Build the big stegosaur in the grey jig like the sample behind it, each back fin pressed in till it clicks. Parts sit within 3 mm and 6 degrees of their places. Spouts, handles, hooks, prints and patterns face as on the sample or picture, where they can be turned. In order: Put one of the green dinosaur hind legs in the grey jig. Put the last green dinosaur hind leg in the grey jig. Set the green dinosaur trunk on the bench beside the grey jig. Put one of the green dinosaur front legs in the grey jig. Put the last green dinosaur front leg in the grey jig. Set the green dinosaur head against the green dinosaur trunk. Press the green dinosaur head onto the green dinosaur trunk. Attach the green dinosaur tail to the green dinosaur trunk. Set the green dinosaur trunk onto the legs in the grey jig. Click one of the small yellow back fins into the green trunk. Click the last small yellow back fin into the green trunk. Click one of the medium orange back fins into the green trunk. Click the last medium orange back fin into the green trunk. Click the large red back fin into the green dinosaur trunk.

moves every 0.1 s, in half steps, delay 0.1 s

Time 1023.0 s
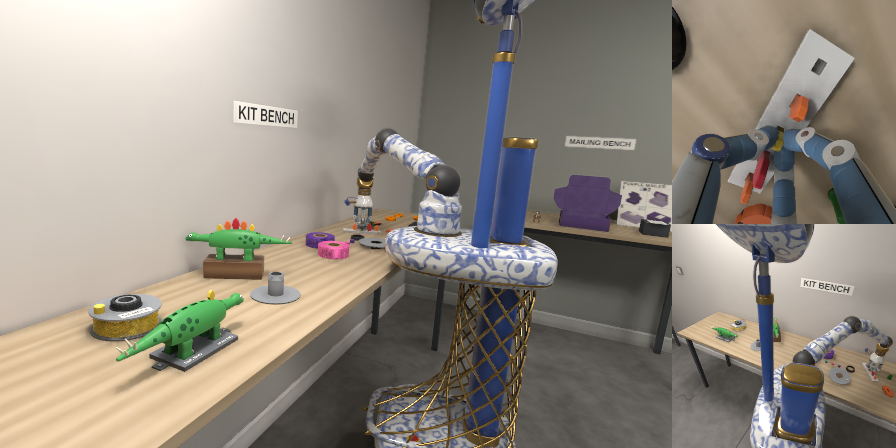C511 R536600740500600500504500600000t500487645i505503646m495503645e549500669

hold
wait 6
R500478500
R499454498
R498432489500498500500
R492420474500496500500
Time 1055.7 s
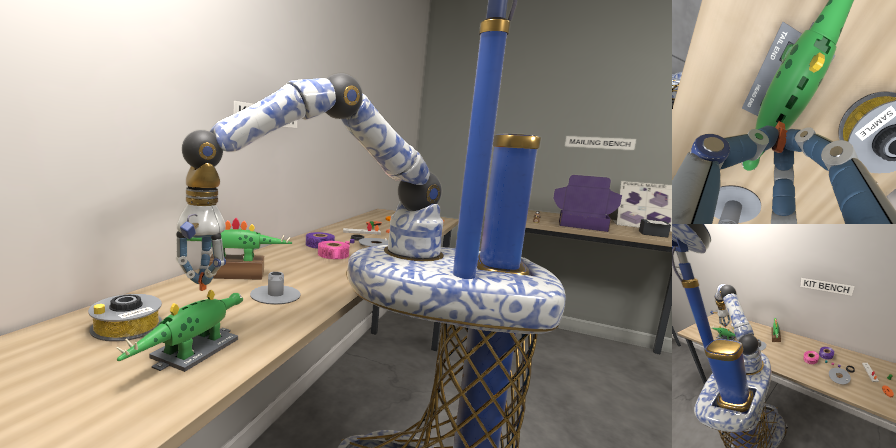C511 R435572454498600500412498547000t500487646i504503646m495503646e500478492

hold
R500500500
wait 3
R500502500
R500506500
R500508500
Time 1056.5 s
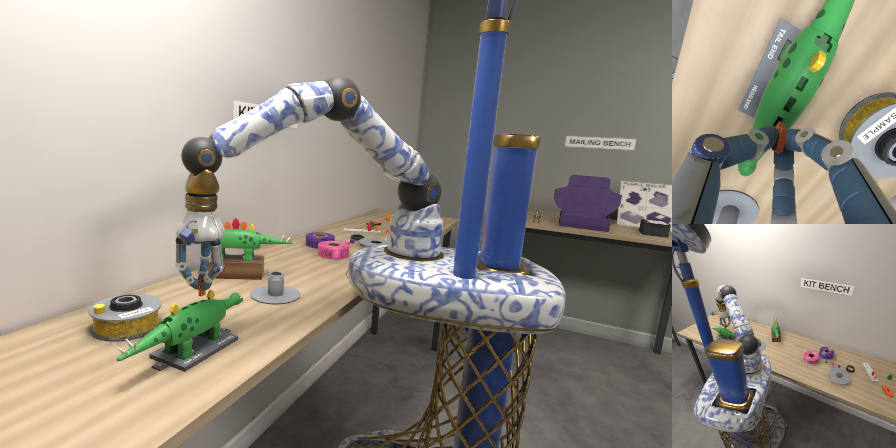C511 R435574454498600500412498547000t500487646i504503646m495503646e500479492

R501510502
R501510502
R501508502
R500508500
R500508500
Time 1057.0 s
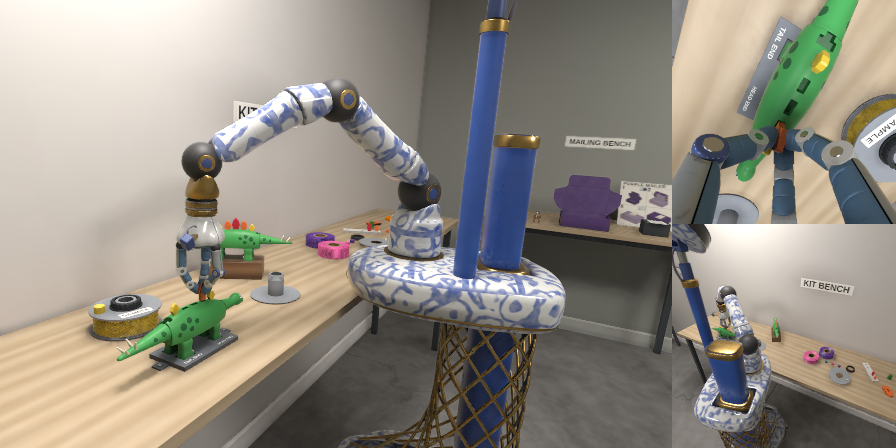C511 R435577454498600500412498547000t500487646i504503646m495503646e499480492

R500510500
R500510500
R500510500
R500510500
R500512500
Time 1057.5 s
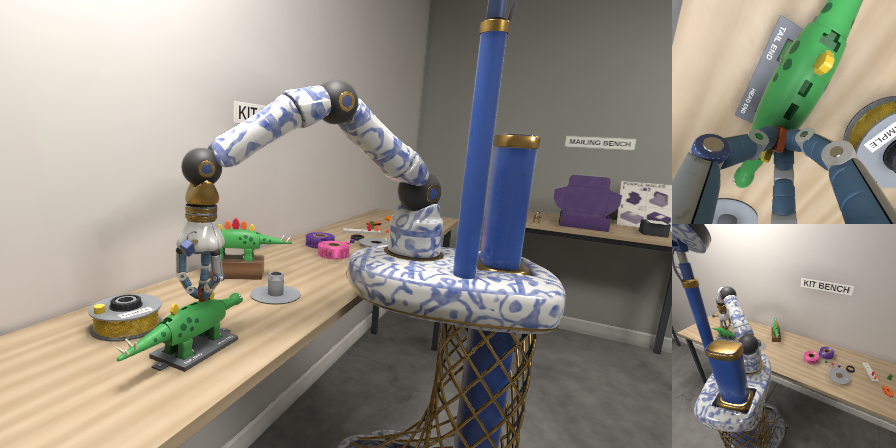C511 R435580454498600499412498547000t500487646i504503646m495503646e498481491

R500514500
R500516500
R497500499
R500500500
R500502500
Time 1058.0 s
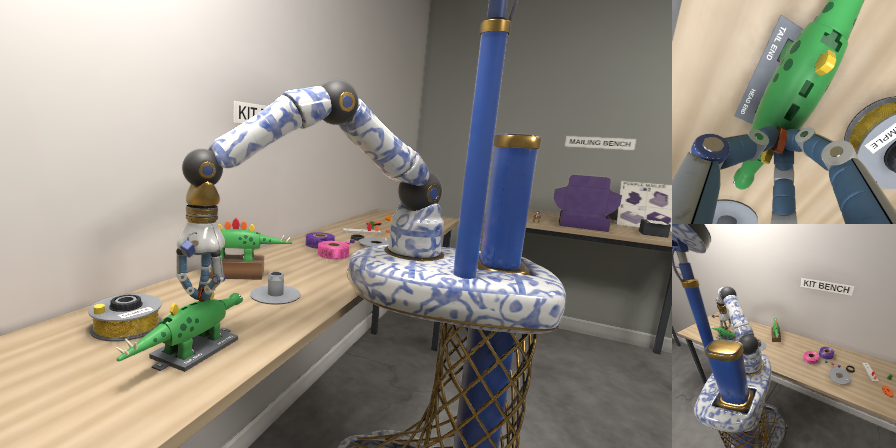C511 R434580454498600499412498547000t500487645i504503646m495503646e498481491

hold
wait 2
Rt500518489i472484474m527484476
Rt500487498i505502498m494503499
Rt500489496i509505500m490506501
Rt500489495i510506500
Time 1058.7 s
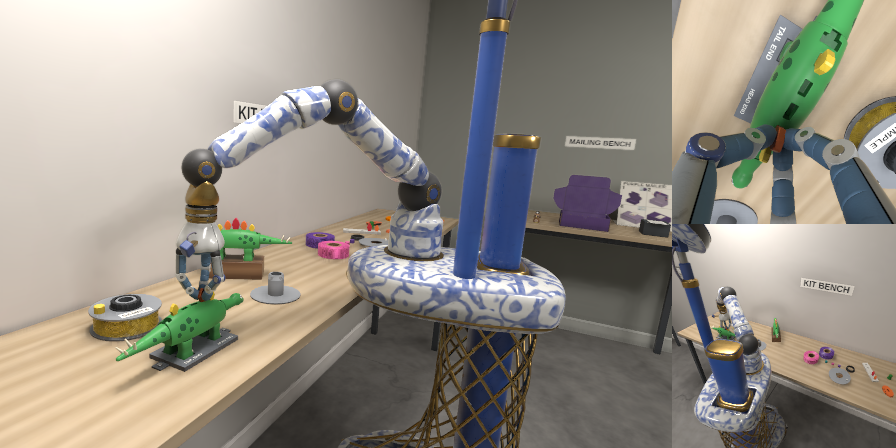C511 R435580454498600499412498547005t500482644i506502645m493502645e498481491

Rt500490499i509506502
Rt500496503i505503501
Rt500500505
hold
Rt500502502
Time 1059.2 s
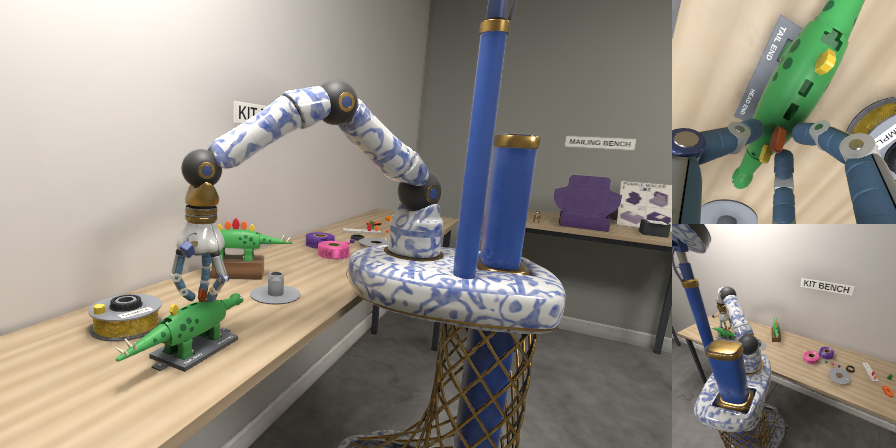C511 R435580454498600500412498547025t500473646i515509646m485509647e498481491

hold
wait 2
R500482500
R502464503
R510454517500502500500
R520456535500504500500
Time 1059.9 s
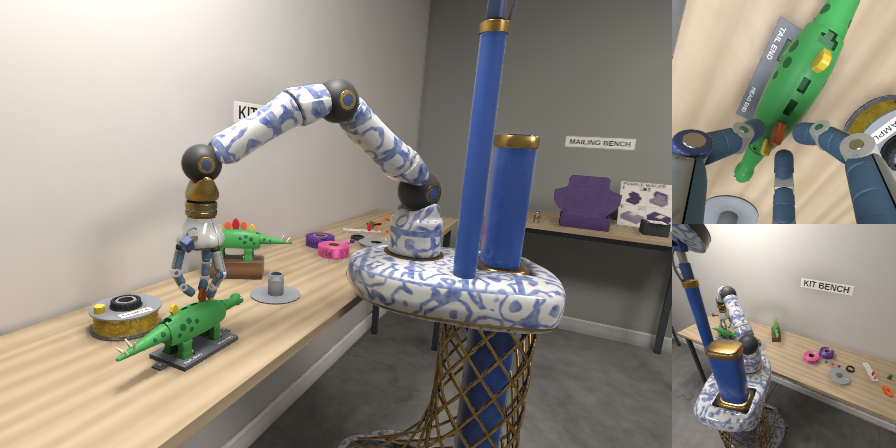C511 R435576454498600499412498547025t500474646i515509646m485509647e499479492

R536464562500510500500
R551476588500514500500
R560486604501516497500
R563492609501516497500
R562496612501518497500
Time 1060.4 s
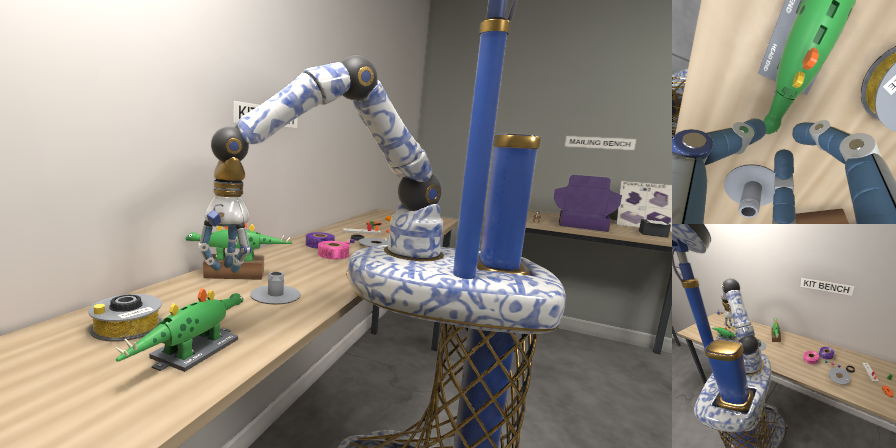C511 R447568475498600499417498556025t500474646i515509646m485509647e513462506

R565496613501518497500
R565496613502518499500
R564496615502518499500
R561498615501516497500
R560498616501516497500
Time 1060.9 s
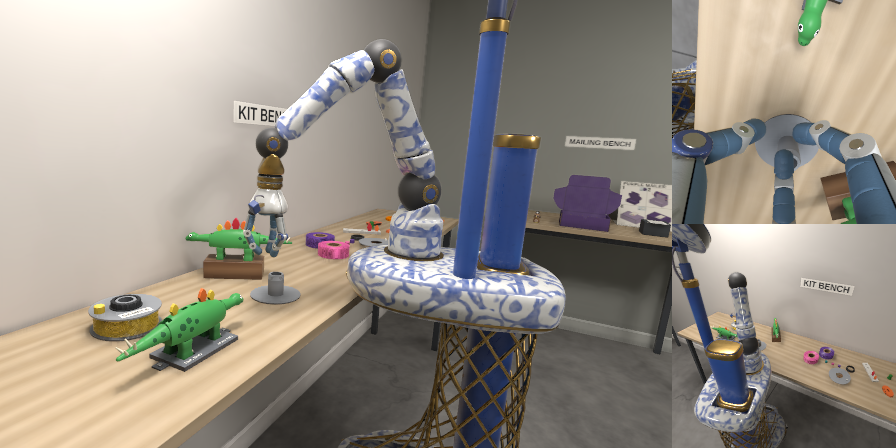C511 R464568505498600499428499569025t500474646i515509646m485509647e528452519

R558498617502518499500
R556498618502518499500
R555498619501518497500
R553498620501518497500
R549498622503518498500
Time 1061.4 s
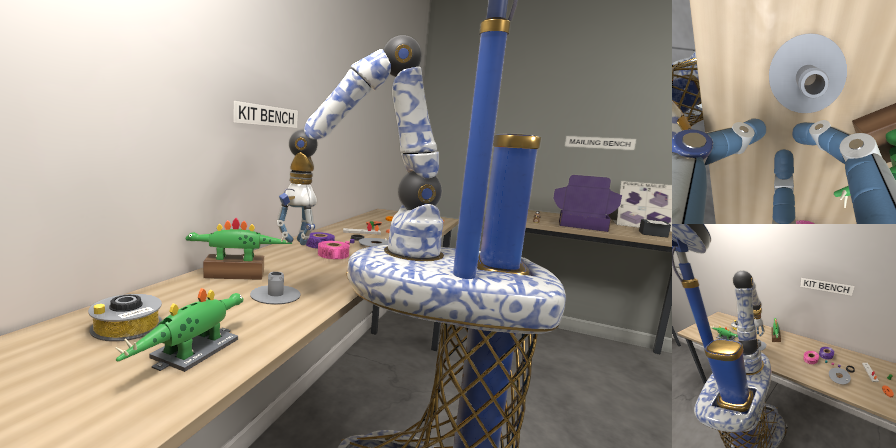C511 R480567535498600499439500580025t500474646i515509646m485509647e540448528

R548500623503518498500
R546500624502518499500
R546500624502516499500
R544500625503516498500
R544502625502518496500
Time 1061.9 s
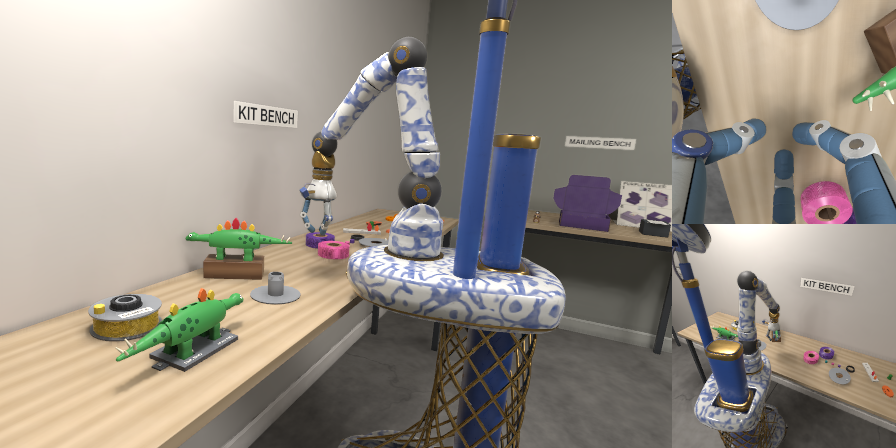C511 R491567564498600499451500587025t500474646i515509646m485509647e541448533

R542504626501518497500
R541508627502518499500
R539510628503518498500
R536512627503516498500
R534516628502516499500
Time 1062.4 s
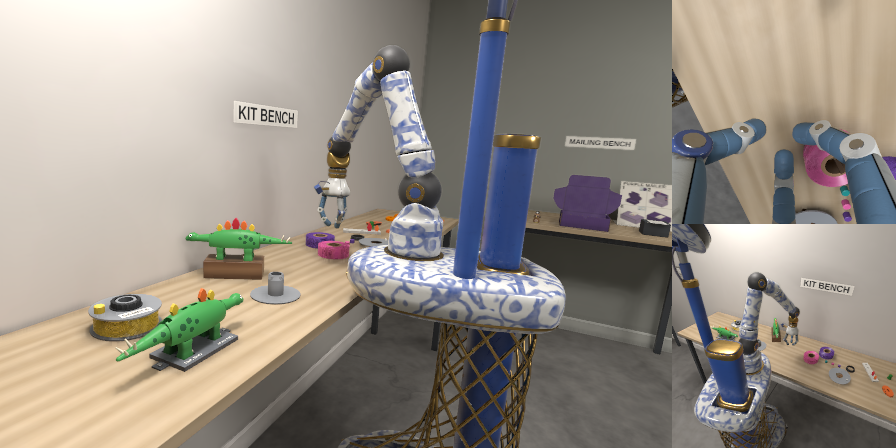C511 R504569600499600499468501595025t500474646i515509646m485509647e529454547

R532518627502516499500
R530520628504516500500
R527522627504518500500
R527524627502518499500e472564588
R527524627502516499500e479570588
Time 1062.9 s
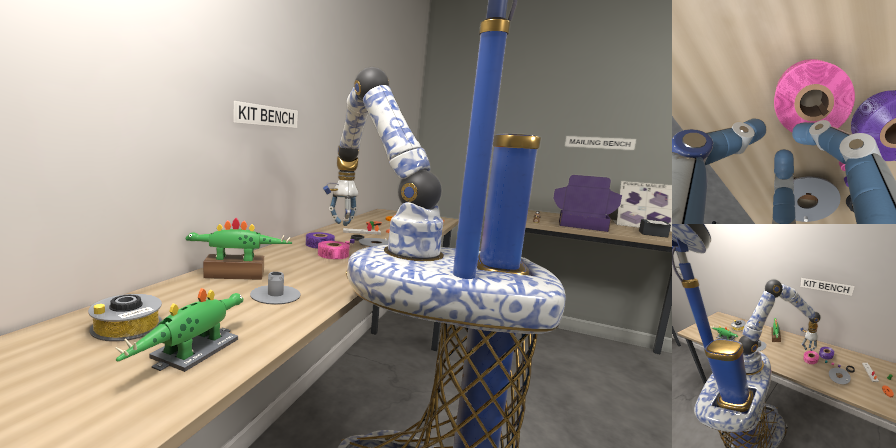C511 R511573630500600499481500598025t500474646i515509646m485509647e522464565

R526524628503516501500
R526524626503516501500
R525524619503514501500
R522522610503514501500
R516518583503510501500
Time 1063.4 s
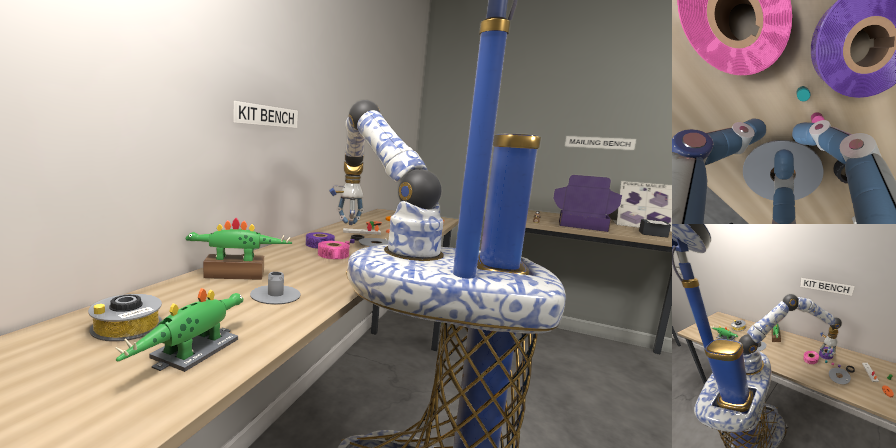C511 R519579665500600499498501600025t500474646i515509646m485509647e522489592

R510512554503506501500
R503506526503504501500
hold
hold
hold
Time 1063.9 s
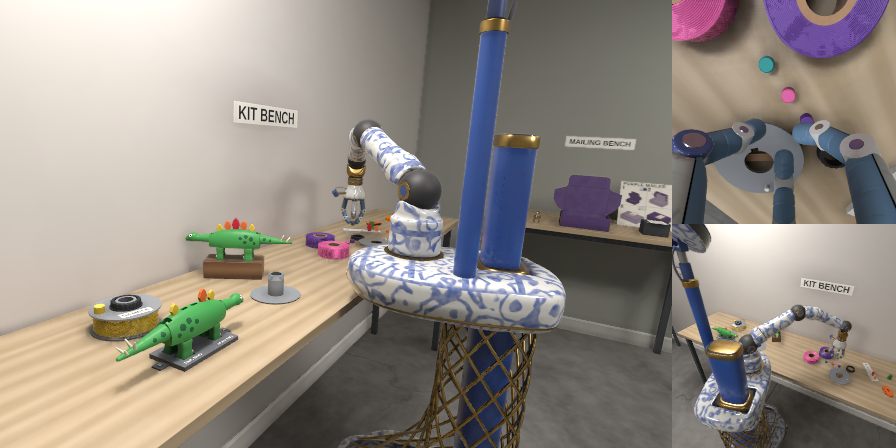C511 R521582675500600500502500600025t500474646i515509646m485509647e525496597

B500499500
B499494500
B497488500
B495482500
B494477500
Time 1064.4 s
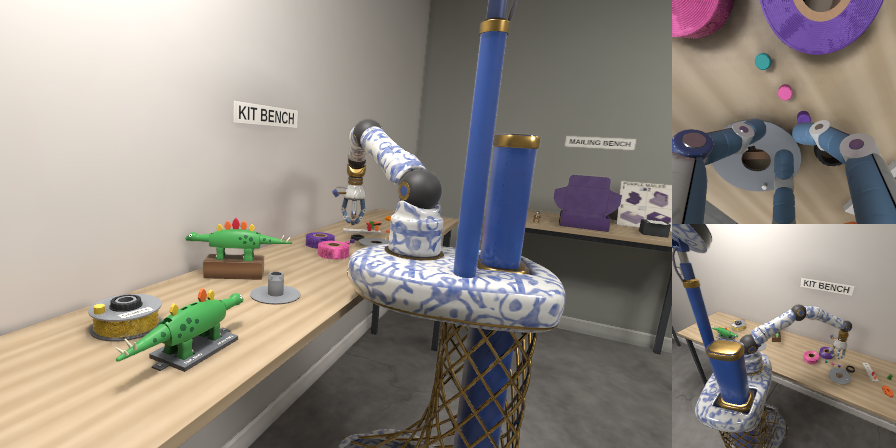C511 R523582678500600500502500600025t500474646i515509646m485509647e526496601

B493471500
R501500502 B492467500
B491463500
B490460500
B489457500
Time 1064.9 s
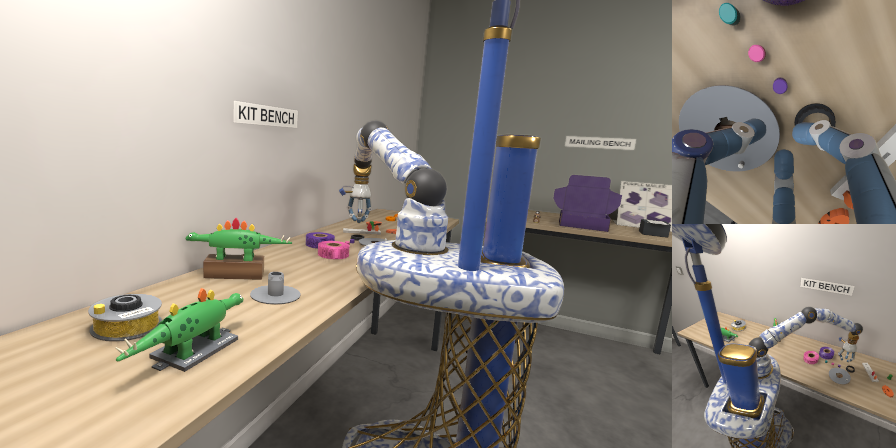C511 R529581692500600500502500600025t500474646i515509646m485509647e533496614

B489455499
B489455499
B489455500
B489457500
B490459500
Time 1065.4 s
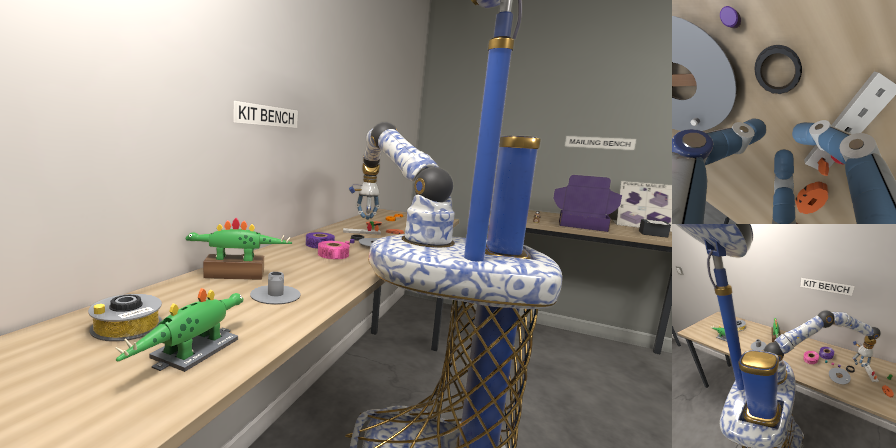C511 R540582714500600500502500600025t500474646i515509646m485509647e543496636

B490461500
B491465500
B492469500
B494474500
B495479500
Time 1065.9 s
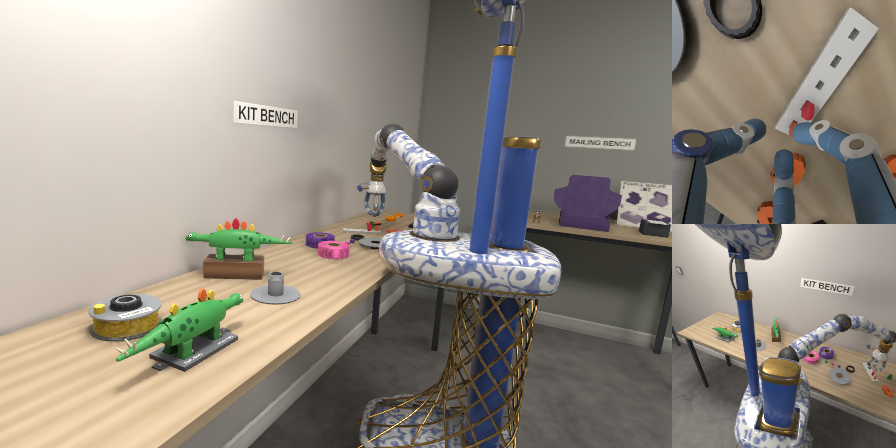C511 R550581734500600500502500600025t500474646i515509646m485509647e553496657

B497486500
B498492500
hold
hold
hold
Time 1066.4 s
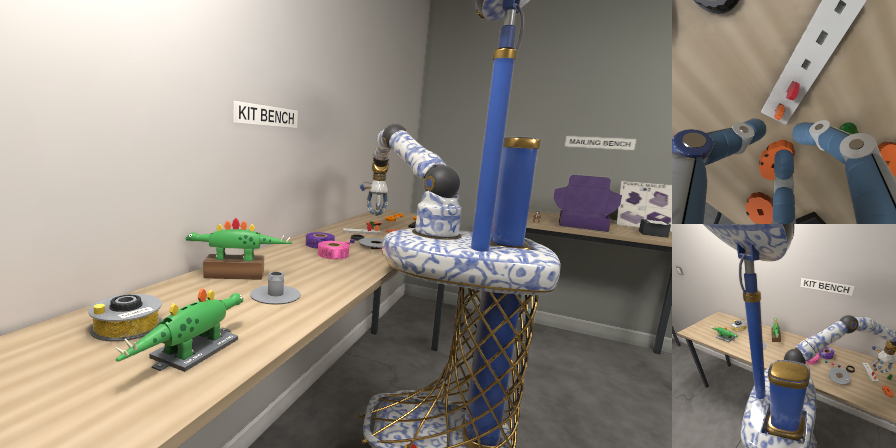C511 R552582739500600500502500600025t500474646i515509646m485509647e555496661

hold
hold
R503514501
R504530502
R505548504500498500500
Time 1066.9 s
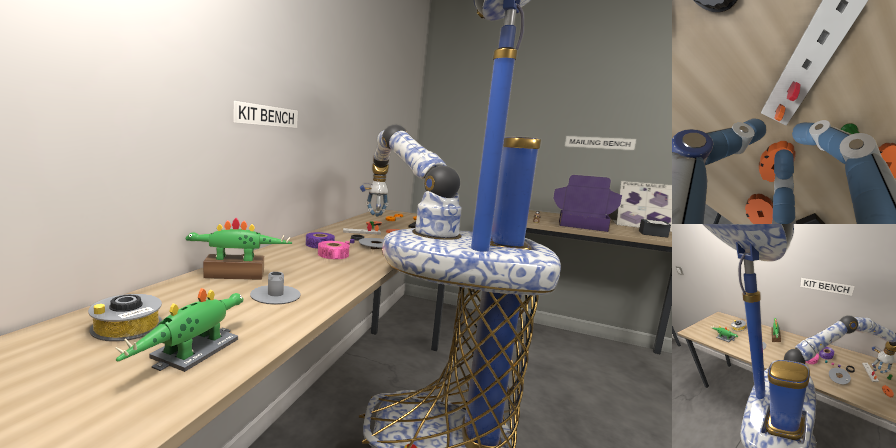C511 R552584739500600500502500600025t500474646i515509646m485509647e555497661

R505556504
R504554502
R503544501
R502532499
R502522499
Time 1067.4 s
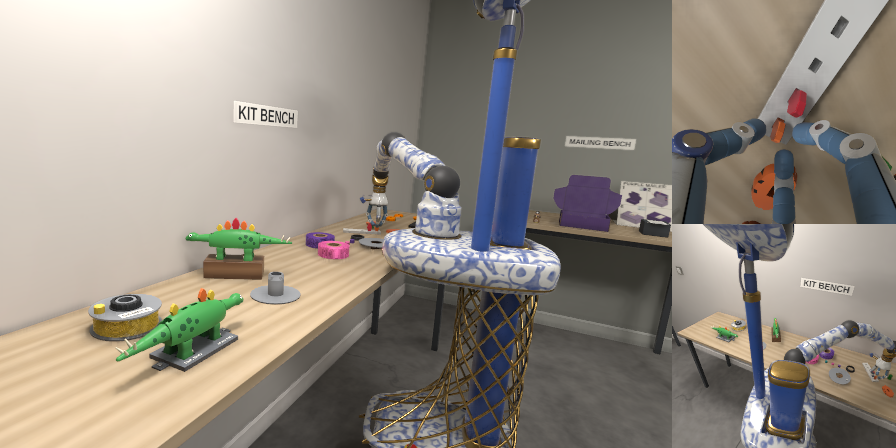C511 R553597740500600500502500600025t500474646i515509646m485509647e555503664

R500512500
hold
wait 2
Rt500504500i496498500m505497500
hold
Rt500504500
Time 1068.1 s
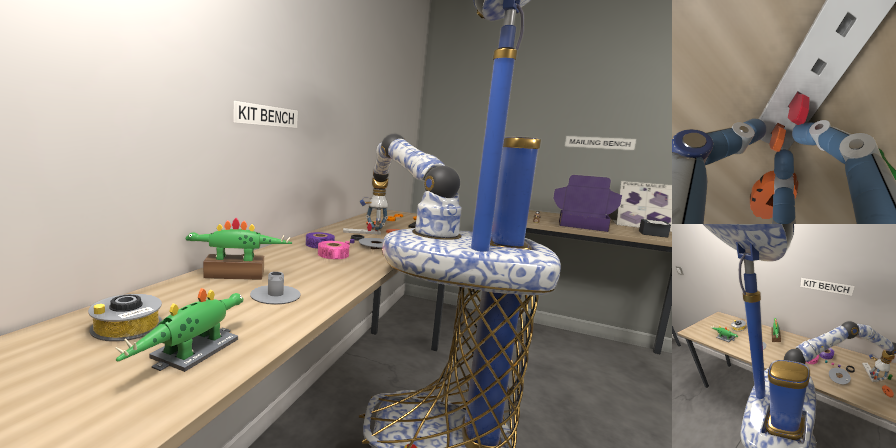C511 R553599740500600500502500600022t500475646i514508646m487508647e555505665

Rt500504500i496498500m505497499
Rt500504500i496498500m505497500
Rt500504500i496498500
Rt500504500i496498500m504498500
Rt500504500i496498500m504498500
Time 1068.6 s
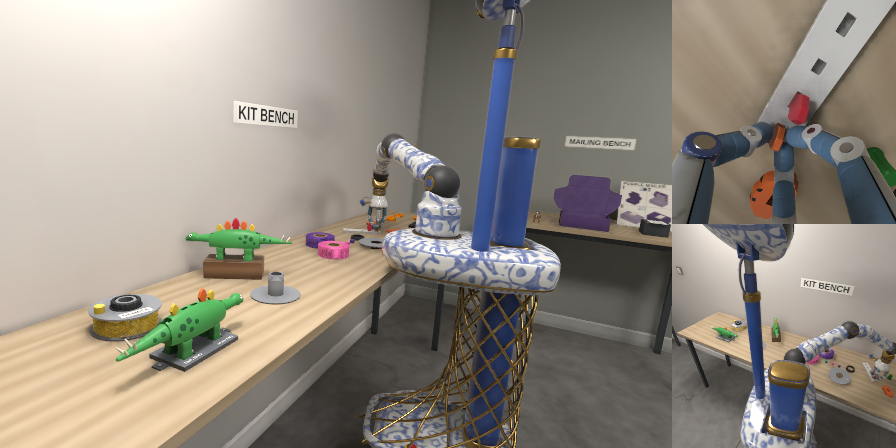C511 R553599740500600500502500600009t500481646i509505647m493504647e555505665

Rt500504500i496497500
Rt500505498i493496496m508495495
Rt500517490i477487482m523487481
Rt500528481i466480466m535480464
Rt500531478i463480460m537479459
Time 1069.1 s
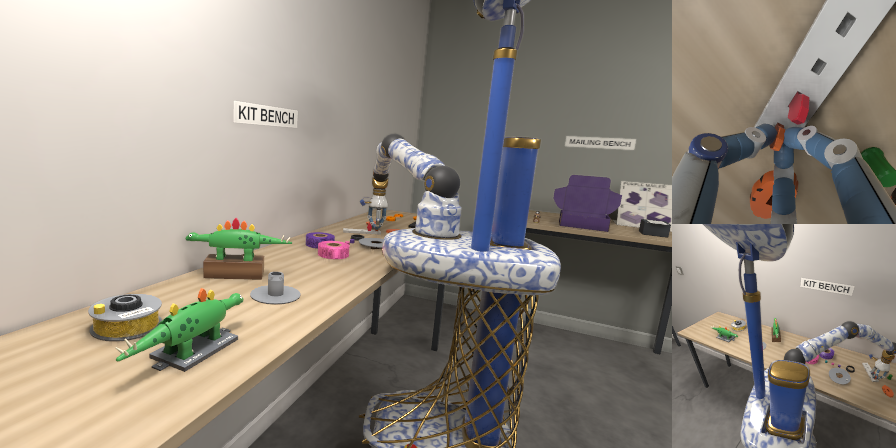C511 R553599740500600500502500600003t500484646i507503647m495502647e555505665

Rt500530479i464480461
R500496500t500529480i464480462
R500480500
R499458498
R497436490499498498500
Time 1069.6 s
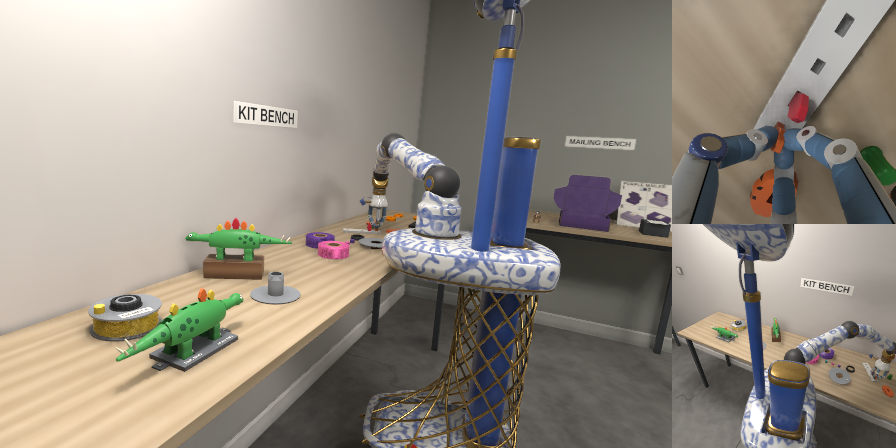C511 R553596740500600500502500600000t500486645i506503645m496502646e555502664

R494420478499496498500
R484426449500494500500
R475442420500490500500
R465464395499486498500
R462480381497484499500
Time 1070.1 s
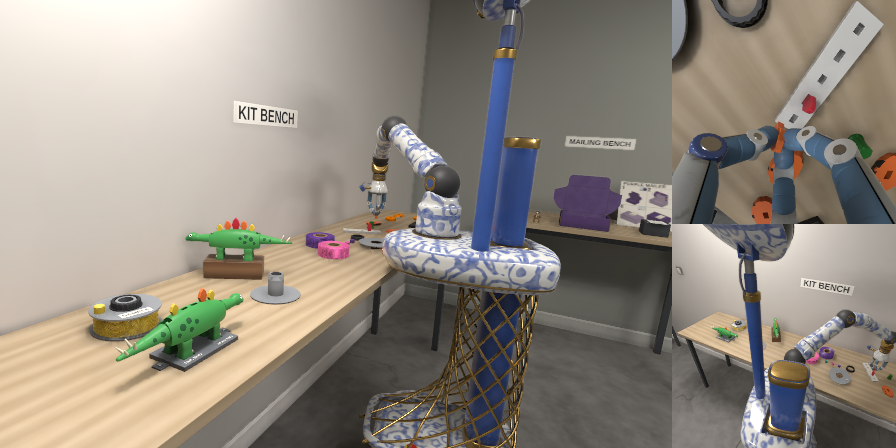C511 R549579727500600501495499600000t500486645i506503645m496502646e551482650

R461488377497484499500
R460492375497484499500
R459494373497482499500
R459494373497482499500e498450416
R459494373499482498500
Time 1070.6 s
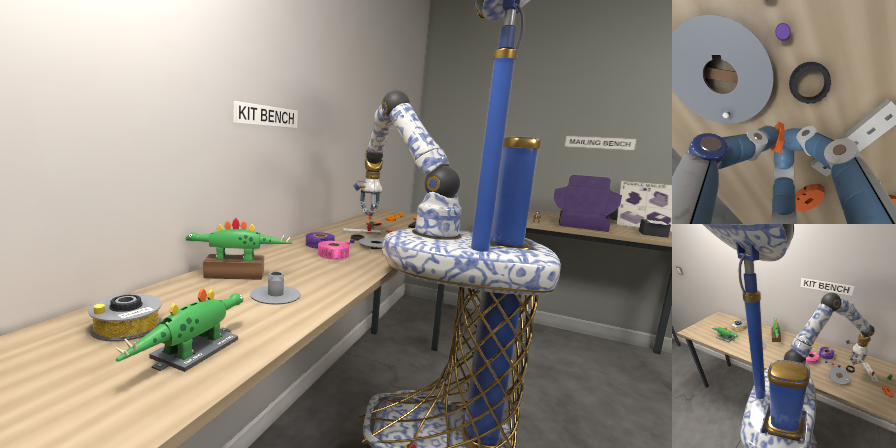C511 R538576694500600501480499598000t500486645i506503645m496502646e550464627

R459494373499484498500
R459494373497484499500
R459494373497484499500
R458494374497482499500
R458494374498482501500
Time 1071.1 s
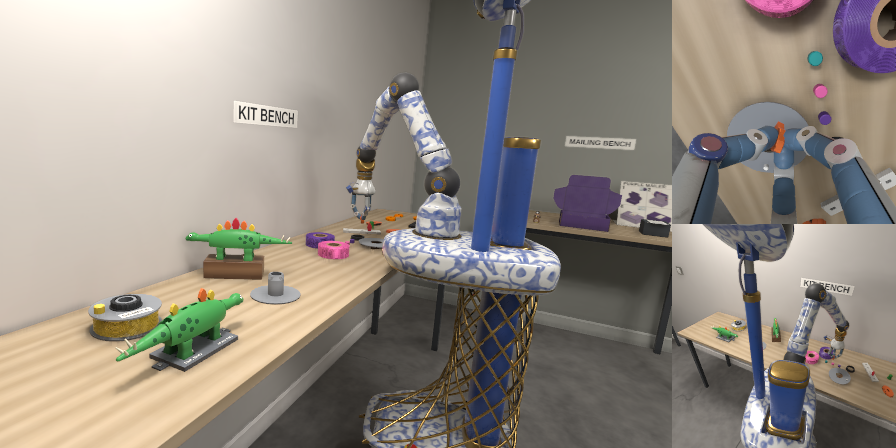C511 R527575661500600501465499594000t500486645i506503645m496502646e555455607

R460494375498484501500
R460492375497484499500
R459492376497484499500
R459494376497484499500
R460494375498482501500
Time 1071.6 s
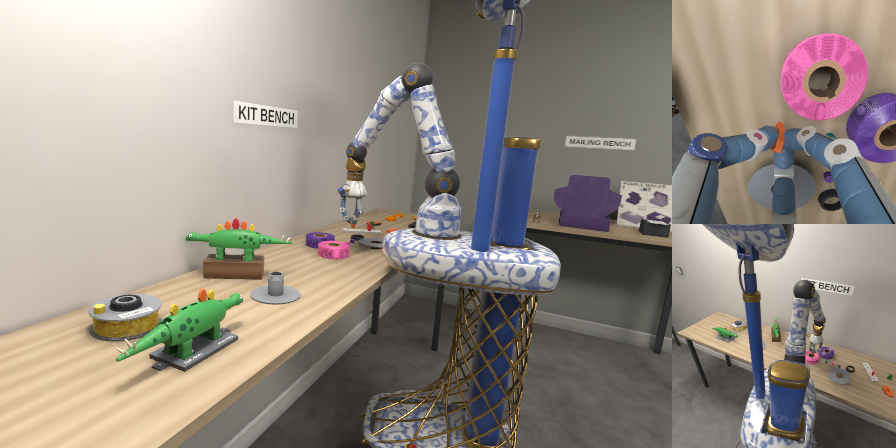C511 R518573631500600501452499588000t500486645i506503645m496502646e561451597

R459494373498482501500
R459494373498484501500
R458494374497484499500
R458494374497484499500
R458494374498484501500
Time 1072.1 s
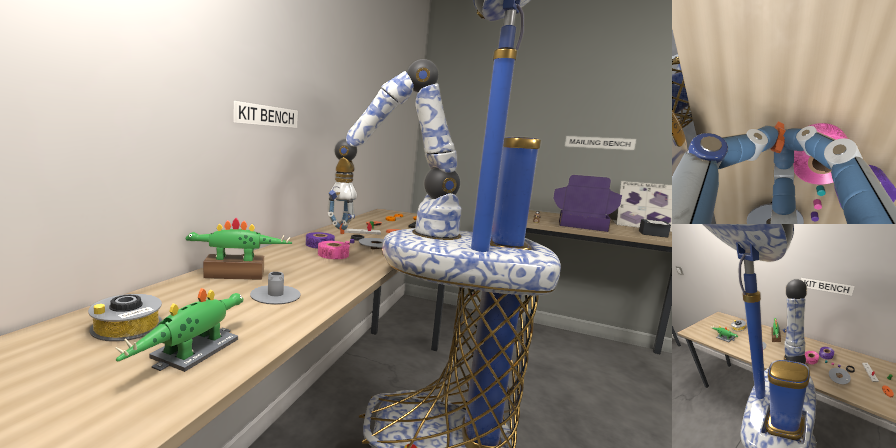C511 R507572597500600501439499579000t500486645i506503645m496502646e562451588

R458494374498482501500
R458494374497482499500
R458496374497484499500
R458496374498484501500
R459494373498482501500
